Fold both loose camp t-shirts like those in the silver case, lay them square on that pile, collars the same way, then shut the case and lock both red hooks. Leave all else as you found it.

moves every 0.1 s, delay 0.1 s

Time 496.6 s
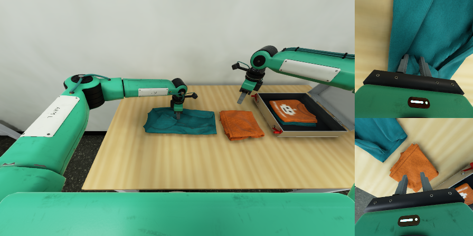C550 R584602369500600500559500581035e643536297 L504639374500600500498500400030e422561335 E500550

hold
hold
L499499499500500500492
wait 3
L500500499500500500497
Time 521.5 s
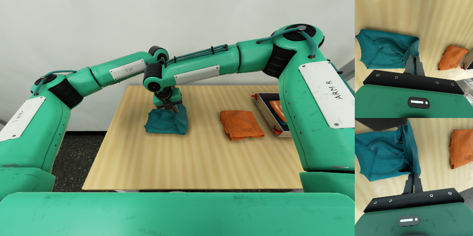C550 R498603348532593517594467502004e571528334 L498603381533595500595467501005e402559329 E500550

R470517500500498494500e456513501 L467517501500498493500
R472518500500498494500e458514499 L470518500501498494500
R475521500500498494500e460515497 L473521500501498494500
R479523500500498495500 L477524500500498494500
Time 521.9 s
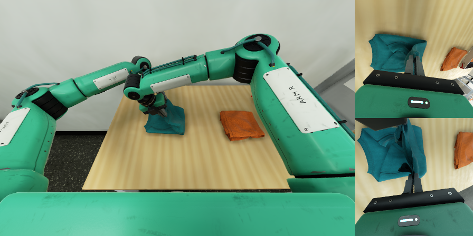C550 R485611349541590517591458504004e552534334 L483611381541591502591459504005e389566321 E500550

R481526500501498495500 L479527500500498494500
R484529500501498495500 L481528500500498495500
R487528499501498496500 L485528500501499496500
R490524499501499497500 L489524500501499497500
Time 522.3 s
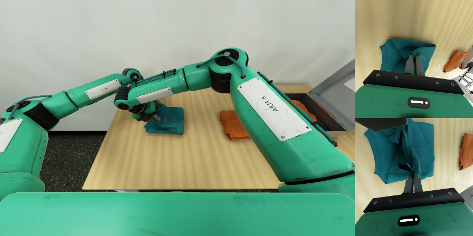C550 R476622349547586518587451506004e537542332 L474622382549587503587451506005e381573314 E500550

R494518499500499497500 L493519499500499497500
R496513499500499498500 L495513499
R498506500 L498506499
R500502499
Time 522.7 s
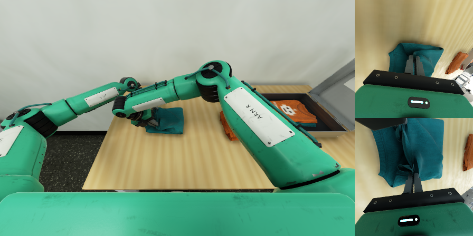C550 R473631349551584520584447508004e531548330 L470631382553585504585447507005e378578311 E500550

hold
L501499499
hold
hold
R502499499
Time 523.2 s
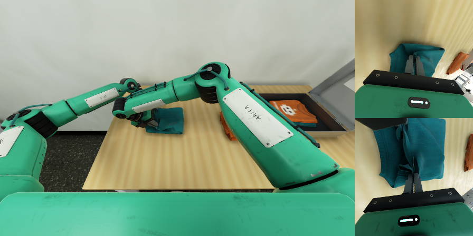C550 R472632349551584520585447507004e530549330 L470632382553585504585447507005e378578310 E500550

L502498499
hold
L502499499
hold
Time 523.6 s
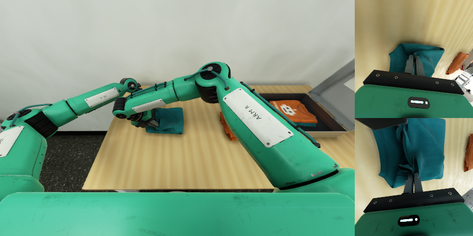C550 R473632349551584520585447507004e530549330 L470631382553585504585447507005e378578311 E500550

hold
R499500499500501500500 L499499500501501500500
R496500499500502501500 L498500500501502501500
R493501498500502501500e493503497 L497501499500502501500
R493501498500503502500e491502497 L497501499500502502500
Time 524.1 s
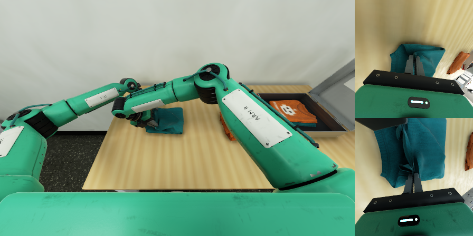C550 R471632349550584519585448506004e530550330 L469632382552585504585448505005e378579311 E500550

R494501499 L497501499500502502500
R495500499500502502500 L498501499500502502500
L499499500500502501500
R500499499
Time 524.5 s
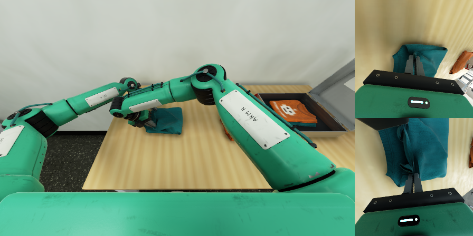C550 R468632349549586517586450503004e527550329 L468633382550586502586450503005e379578311 E500550

hold
hold
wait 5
R501499499501500500518 L500499499500500500517
hold
